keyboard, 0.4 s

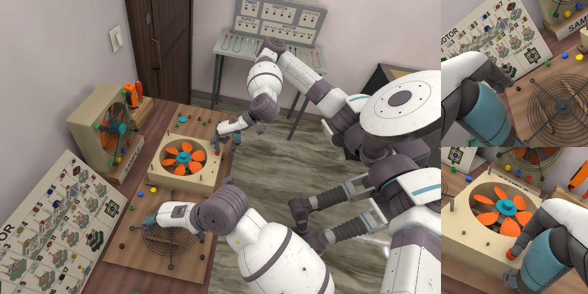R 99 747 654, -3 99 -13, -98 0 19, 14, tips 22 34 153, 23 82 155, 9 55 92. L -51 679 274, 0 100 0, 98 0 -18, 119, tips 22 14 152, 30 -130 154, 6 -130 154. Base. Camera 1697, 8 74 66, 99 -11 0

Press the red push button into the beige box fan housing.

R> f17
